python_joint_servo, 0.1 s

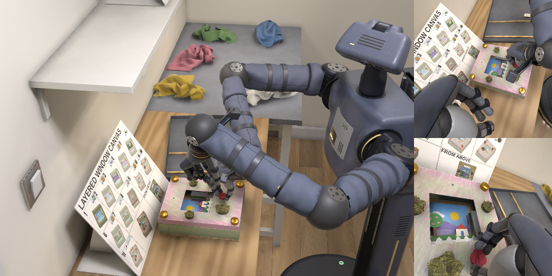R joints 98 7 -111 103 74 -101 150, 470 -30 92, 0 0 -100, 59 -81 0, 21, tips 15 29 124, 24 64 125, 6 65 126, -10 43 57, -21 41 52. L joints 107 40 -82 75 117 -97 -13, 530 192 345, -36 14 -92, -45 84 30, 4, tips 15 -37 125, 24 -56 125, 6 -56 125, -10 -40 67, -22 -39 60. Torso joints 658. Base. Camera 664 1133 1165, -10 -80 -59, -99 14 -2
right.servo_j([1.710, 0.118, -1.934, 1.801, 1.300, -1.763, 2.619])
right.gripper.move(0.021)
right.move_thumb(0.015, 0.029, 0.124)
right.move_index(0.024, 0.064, 0.125)
right.move_middle(0.006, 0.065, 0.126)
right.move_ring(-0.010, 0.043, 0.057)
right.move_little(-0.021, 0.041, 0.052)
left.servo_j([1.864, 0.691, -1.431, 1.305, 2.045, -1.694, -0.225])
left.gripper.move(0.004)
left.move_thumb(0.015, -0.037, 0.125)
left.move_index(0.024, -0.056, 0.125)
left.move_middle(0.006, -0.056, 0.125)
left.move_ring(-0.010, -0.040, 0.067)
left.move_little(-0.022, -0.039, 0.060)
torso.move(0.658)
base.move(0.000, 0.000, 0.000)

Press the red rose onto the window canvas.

right.servo_j([1.704, 0.116, -1.938, 1.798, 1.293, -1.759, 2.620])
right.gripper.move(0.006)
right.move_thumb(0.015, 0.035, 0.122)
right.move_index(0.023, 0.062, 0.124)
right.move_middle(0.006, 0.060, 0.124)
right.move_ring(-0.010, 0.043, 0.056)
left.move_index(0.024, -0.057, 0.125)
left.move_little(-0.021, -0.039, 0.060)
